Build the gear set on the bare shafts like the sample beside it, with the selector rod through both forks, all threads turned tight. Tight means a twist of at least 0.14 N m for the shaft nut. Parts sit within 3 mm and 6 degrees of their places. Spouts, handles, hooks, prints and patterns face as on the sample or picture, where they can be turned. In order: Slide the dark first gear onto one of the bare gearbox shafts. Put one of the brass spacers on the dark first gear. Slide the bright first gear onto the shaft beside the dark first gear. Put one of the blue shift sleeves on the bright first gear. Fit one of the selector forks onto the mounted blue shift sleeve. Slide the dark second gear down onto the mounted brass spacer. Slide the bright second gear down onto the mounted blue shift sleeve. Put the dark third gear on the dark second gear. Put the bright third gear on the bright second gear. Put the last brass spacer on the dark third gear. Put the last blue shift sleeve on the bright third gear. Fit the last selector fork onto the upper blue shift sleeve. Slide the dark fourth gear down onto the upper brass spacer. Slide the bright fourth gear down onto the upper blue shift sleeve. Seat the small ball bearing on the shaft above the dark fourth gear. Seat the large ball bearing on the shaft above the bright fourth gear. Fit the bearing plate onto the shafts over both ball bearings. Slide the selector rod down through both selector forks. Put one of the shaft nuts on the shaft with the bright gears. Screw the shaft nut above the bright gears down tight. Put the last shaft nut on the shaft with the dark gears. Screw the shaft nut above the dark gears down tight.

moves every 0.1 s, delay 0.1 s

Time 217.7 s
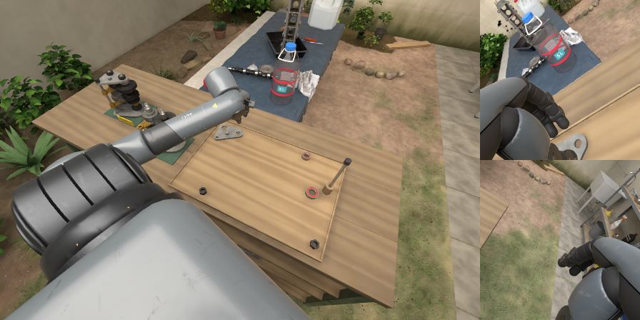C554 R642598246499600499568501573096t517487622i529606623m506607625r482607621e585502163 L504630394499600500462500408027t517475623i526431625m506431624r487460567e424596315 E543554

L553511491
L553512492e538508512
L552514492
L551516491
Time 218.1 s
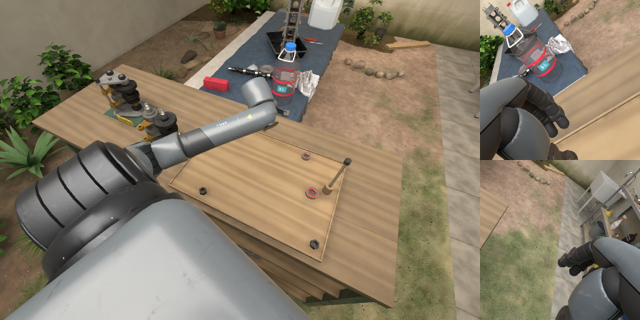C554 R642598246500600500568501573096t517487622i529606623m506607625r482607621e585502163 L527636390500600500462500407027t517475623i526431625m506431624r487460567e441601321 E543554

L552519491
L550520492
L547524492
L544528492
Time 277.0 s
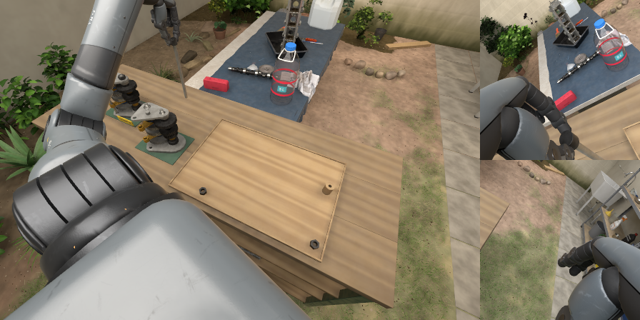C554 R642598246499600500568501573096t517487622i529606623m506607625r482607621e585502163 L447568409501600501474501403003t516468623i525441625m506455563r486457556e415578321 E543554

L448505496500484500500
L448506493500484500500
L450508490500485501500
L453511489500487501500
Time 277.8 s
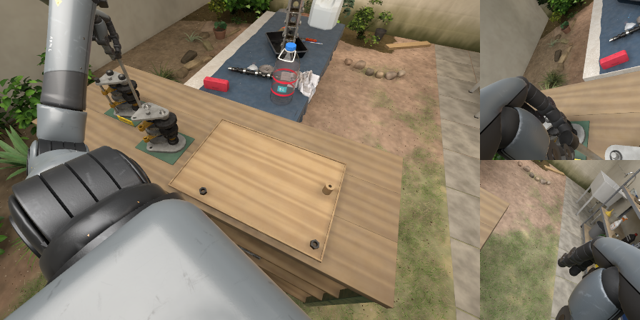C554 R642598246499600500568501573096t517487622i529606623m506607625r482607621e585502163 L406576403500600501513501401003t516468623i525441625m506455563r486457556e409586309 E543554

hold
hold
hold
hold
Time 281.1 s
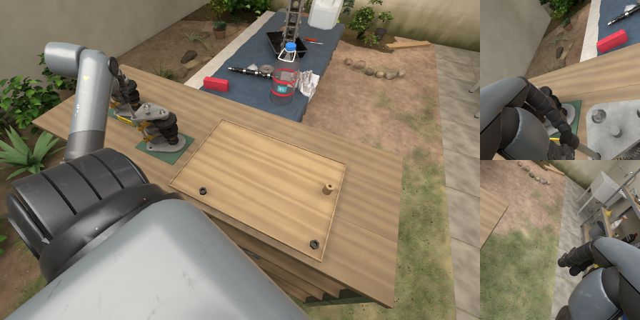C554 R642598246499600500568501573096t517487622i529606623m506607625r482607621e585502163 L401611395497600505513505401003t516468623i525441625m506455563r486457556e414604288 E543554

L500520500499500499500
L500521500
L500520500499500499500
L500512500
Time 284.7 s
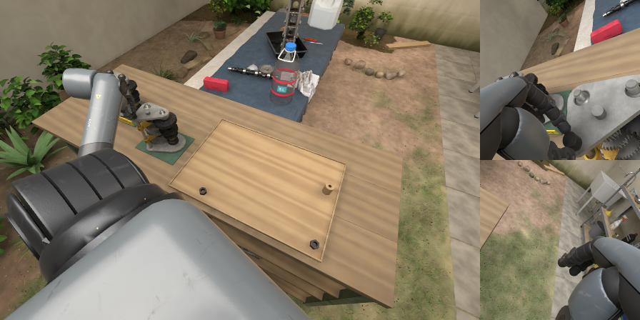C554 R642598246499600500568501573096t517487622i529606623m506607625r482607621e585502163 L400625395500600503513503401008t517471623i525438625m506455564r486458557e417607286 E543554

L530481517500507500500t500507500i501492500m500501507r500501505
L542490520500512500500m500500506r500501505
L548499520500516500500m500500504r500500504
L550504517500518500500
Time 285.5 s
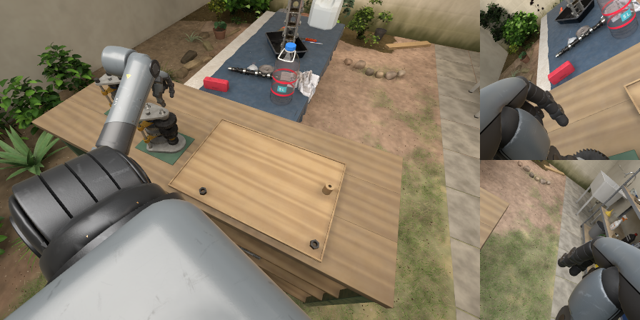C554 R642598246499600500568501573096t517487622i529606623m506607625r482607621e585502163 L438620407501600503472503404022t516480623i526427625m506456575r487460567e421605300 E543554

L549516486500518499500
L543519477500518499500
L538520469499518499500
L529521463499517499500
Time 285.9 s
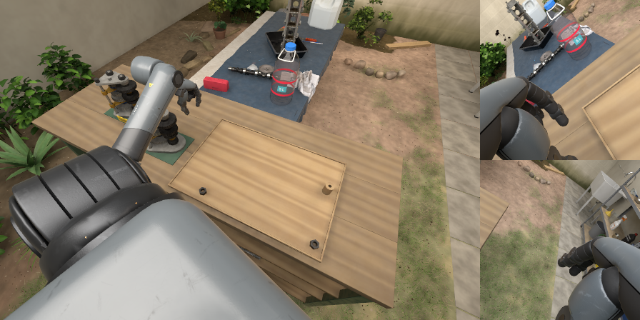C554 R642598245499600499568501573096t517487622i529606623m506607625r482607621e585502163 L457627401501600502449503414022t516480623i526427625m506456575r487460567e423607297 E543554

L522522457500518500500
L515522453500518500500
L509522453499518499500
L504523452499518499500
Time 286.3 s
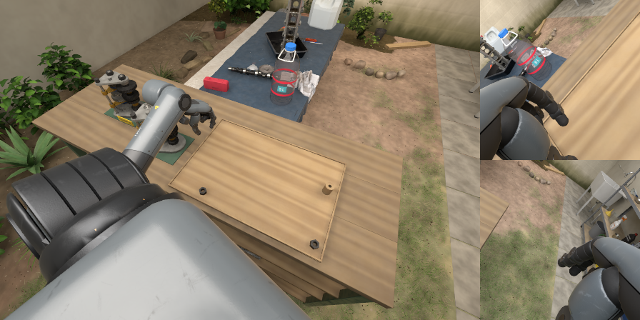C554 R642598246499600499568501573096t517487622i529606623m506607625r482607621e585502163 L468638380501600502426502433022t516480623i526427625m506456575r487460567e419609281 E543554

L499523452499517500500
L495525452499517500500
L493527453499518500500
L491529458500518500500
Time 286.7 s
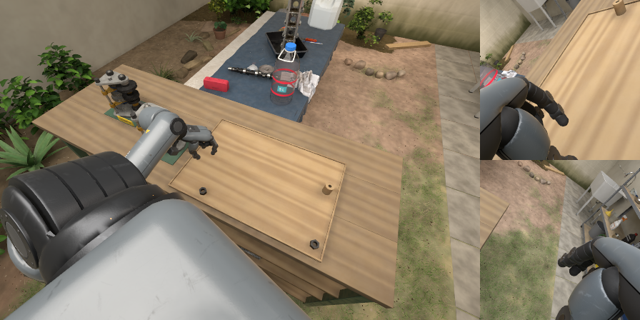C554 R642598246499600499568501573096t517487622i529606623m506607625r482607621e585502163 L468647361502600501412502453022t516480623i526427625m506456575r487460567e415607269 E543554

L490530464500516500500
L493528476499510500500e499497485
L496523487499504500500
L498512495
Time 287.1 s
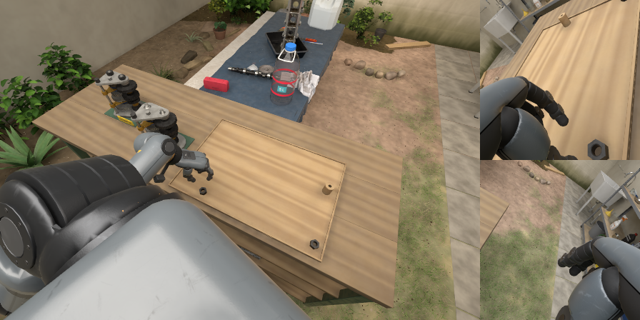C554 R642598246499600500568501573096t517487622i529606623m506607625r482607621e585502163 L464661345502600500403502474022t516480623i526427625m506456575r487460567e413604258 E543554

hold
hold
L500500500
L500500500500501500500
hold
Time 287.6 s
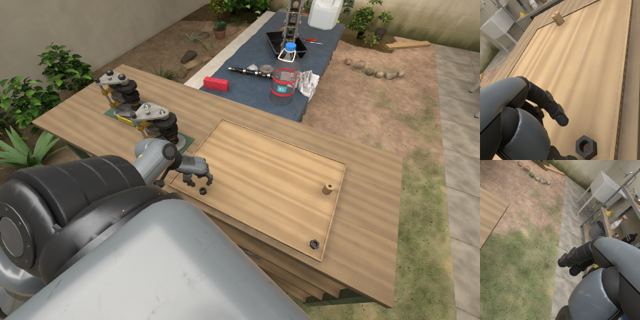C554 R642598246499600500568501573096t517487622i529606623m506607625r482607621e585502163 L464663344502600500403502474022t516480623i526427625m506456575r487460567e413604257 E543554

Le494495503
Le483485508
L499500500e475477513
Le474474515
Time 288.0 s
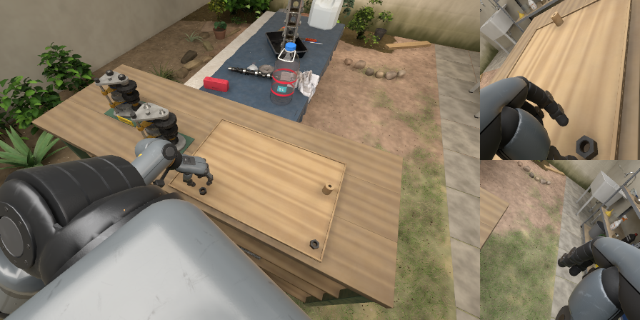C554 R642598246499600500568501573096t517487622i529606623m506607625r482607621e585502163 L464663344502600500403502475022t516480623i526427625m506456575r487460567e409601259 E543554

Le476473517
Le479472518
Le481471519
L500500500e487479515
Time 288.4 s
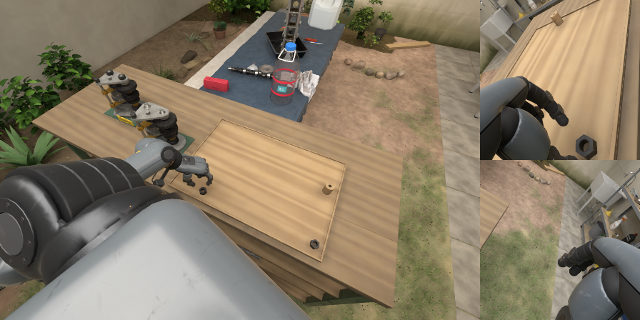C554 R642598246499600500568501573096t517487622i529606623m506607625r482607621e585502163 L464663344502600500403502475022t516480623i526427625m506456575r487460567e397585269 E543554

Le495491506
hold
hold
hold
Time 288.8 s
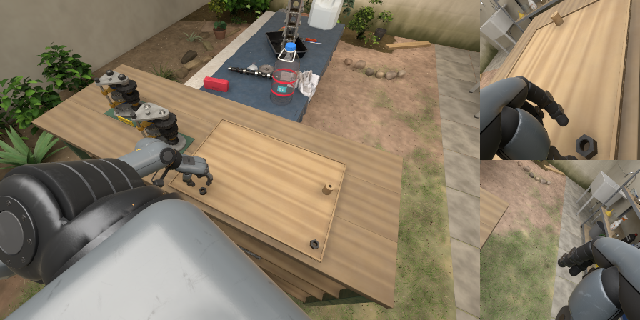C554 R642598246499600500568501573096t517487622i529606623m506607625r482607621e585502163 L464663344502600500403502475022t516480623i526427625m506456575r487460567e395583271 E543554

L500501500500496500500
L500501500500493500500
L500502499500493500500
L500502498500492500500
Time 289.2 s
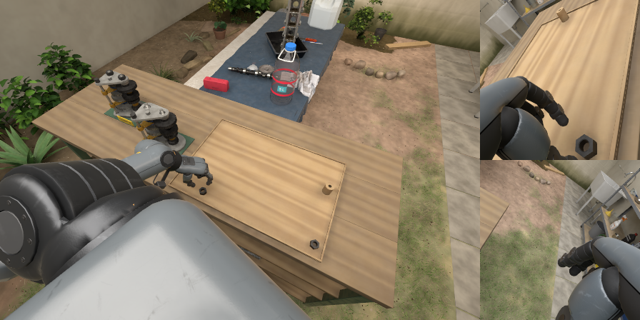C554 R642598246499600500568501573096t517487622i529606623m506607625r482607621e585502163 L464664344502600500405502468022t516480623i526427625m506456575r487460567e396584268 E543554

L500502498500492500500
L501502499500492500500
L501502499500492500500
L501503499500492500500
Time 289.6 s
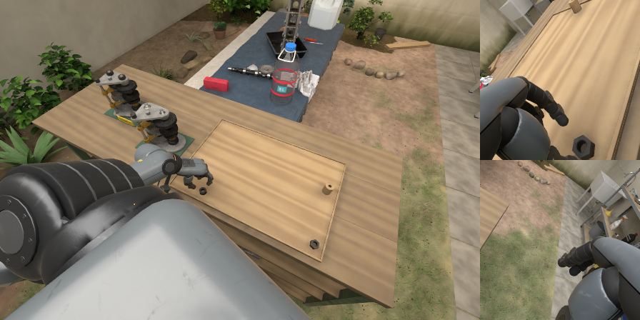C554 R642598246499600500568501573096t517487622i529606623m506607625r482607621e585502163 L464664344502600500410502457022t516480623i526427625m506456575r487460567e397586265 E543554

L500508499500494500500
L500513499500497500500
L500516500500498501500
L500517500
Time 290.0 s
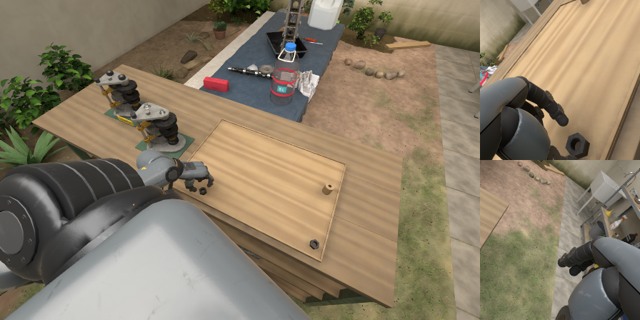C554 R642598246499600500568501573096t517487622i529606623m506607625r482607621e585502163 L464669343502600500413502451022t516480623i526427625m506456575r487460567e399589262 E543554

L500514500
L500509500
L500504500
hold
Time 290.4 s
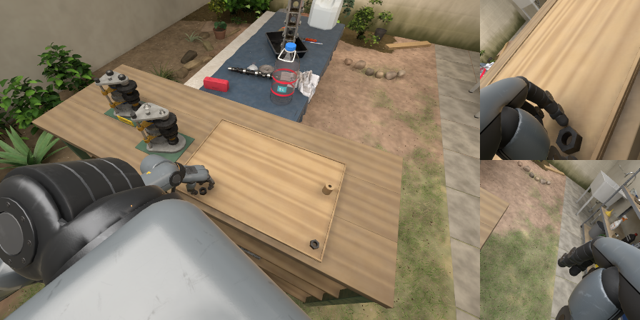C554 R642598246499600500568501573096t517487622i529606623m506607625r482607621e585502163 L464674344501600500413501450022t517481623i526427625m506456575r487460567e401592262 E543554

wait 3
Lt501497500i500503500
Lt500492500i499508500
Lt500488500i499512500
Lt500488500i499511500
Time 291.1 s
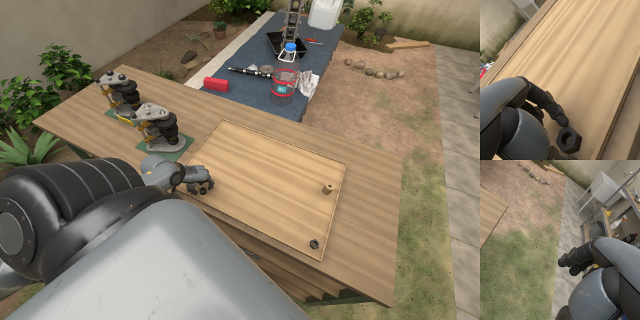C554 R642598246499600500568501573096t517487622i529606623m506607625r482607621e585502163 L464674344501600500413501450018t516478624i526431625m506456575r487460567e401592262 E543554

Lt501493500i500506500
Lt501497499i500503499
Lt501491498i499509497m500500498r500500498
Lt502485496i499514495m500500497r500500497
L500500500t502483495i499515494m500500497
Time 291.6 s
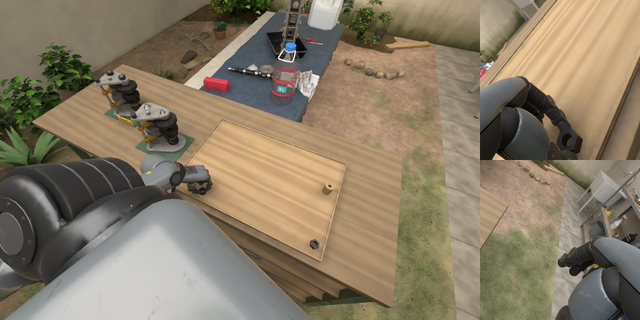C554 R642598246499600500568501573096t517487622i529606623m506607625r482607621e585502163 L464674344501600500413501450012t516475624i525437625m506456574r487460566e401592262 E543554

L500491500t502482495i499516494m500500497r500500497
L501480503m500500497r500500497
L503473510500496499500t504483496m500500497
L506472517500492499500m500500497r500500497
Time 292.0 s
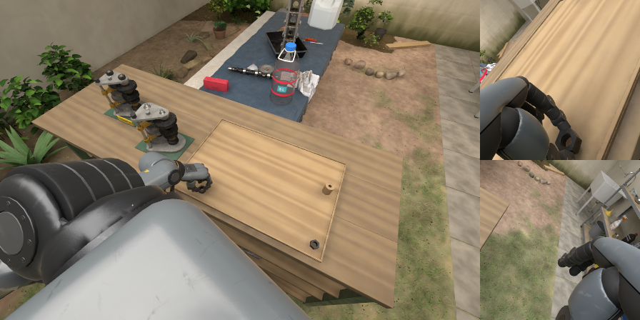C554 R642598245499600499568501573096t517487622i529606623m506607625r482607621e585502163 L464668344501600500414501449009t514473623i525438625m506456570r487460562e400590261 E543554

L507476525500488500500
L507481529500484501500m500500497r500500497
L506483531500482500500
L504483532501482500500m500500497r500499498
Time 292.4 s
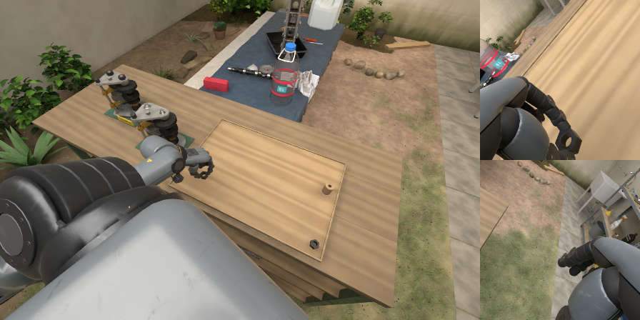C554 R642598246499600500568501573096t517487622i529606623m506607625r482607621e585502163 L467659354501600500424501435009t514473623i525438625m506456567r487460559e403595264 E543554

L502484531501482500500
L500484531500482500500
L498483531500482501500t505483496m500499499r500499499
L496482531500483501500
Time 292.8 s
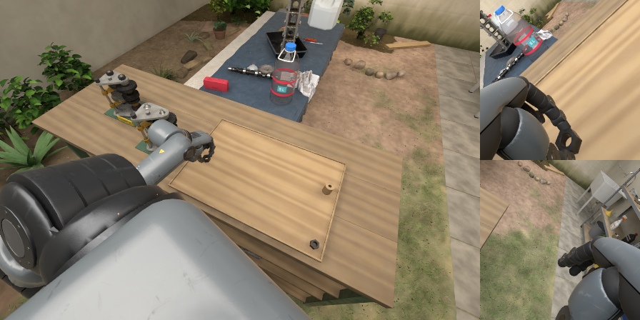C554 R642598246499600500568501573096t517487622i529606623m506607625r482607621e585502163 L468652368502600500445501417009t514473623i525438625m506456564r487459557e411604269 E543554

L494483530500483500500
L492483529501482500500
L490483528501482501500
L488482527500483501500
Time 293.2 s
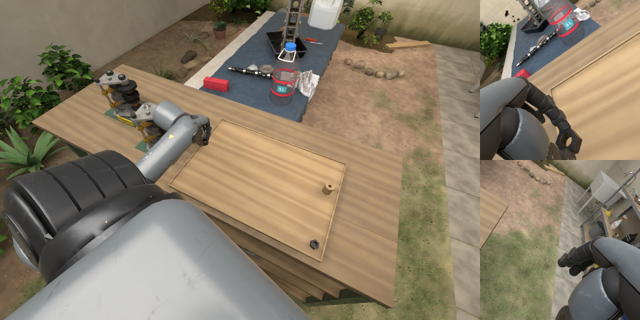C554 R642598246499600500568501573096t517487622i529606623m506607625r482607621e585502163 L465643383501600501473501404010t515473624i525438625m506455564r487458557e420610280 E543554

L486481526500483501500
L484482525500482500500
L482482524501482500500
L480482523501483501500
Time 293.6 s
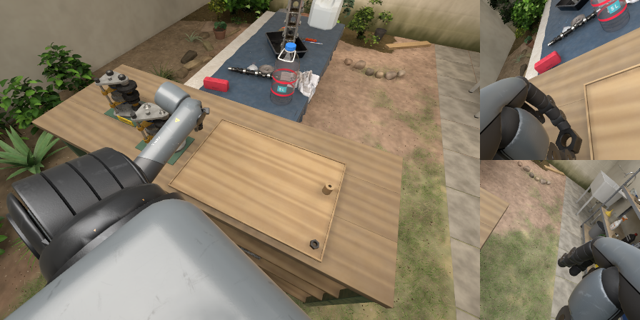C554 R642598246499600500568501573096t517487622i529606623m506607625r482607621e585502163 L459636393501600501497501400010t515473624i525438625m506455564r487458557e423611288 E543554

L477483521500483501500
L476483519500482501500
L474484516500482501500
L473485515500483500500
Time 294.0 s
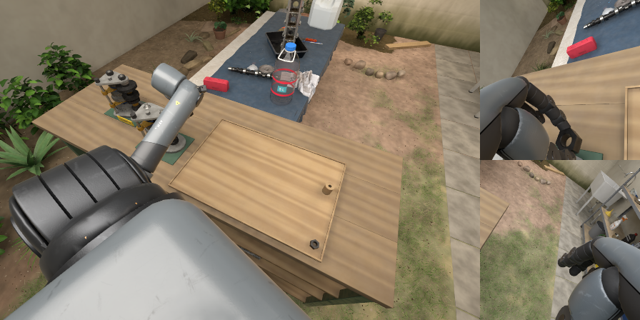C554 R642598246499600500568501573096t517487622i529606623m506607625r482607621e585502163 L449628403500600501524501403010t515473624i525438625m506455564r487458557e427610297 E543554

L471485513500483500500
L470486511500482501500
L468487509500482501500
L467489507500483501500
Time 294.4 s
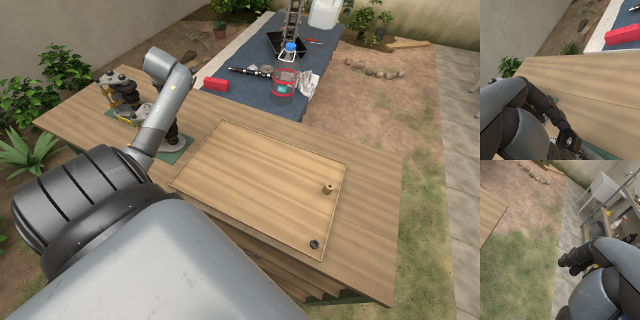C554 R642598246499600500568501573096t517487622i529606623m506607625r482607621e585502163 L436622408500600501549501413010t515473624i525438625m506455564r487458557e429607304 E543554

L467491505501483501500
L467493503501482501500
L467495500500483500500
L468498498500485500500e495493505
